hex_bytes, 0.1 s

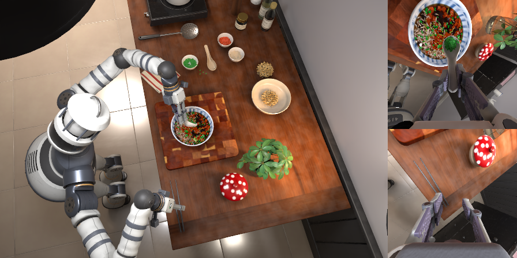R -45 1196 114, 42 91 0, 87 -40 -28, 44. L -32 1156 479, 22 83 -51, 76 -47 -45, 16. Camera 1382, 2 94 35, 100 -2 0

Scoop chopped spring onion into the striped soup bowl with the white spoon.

800800800800800800A158437F47D77AD7407B1FFD
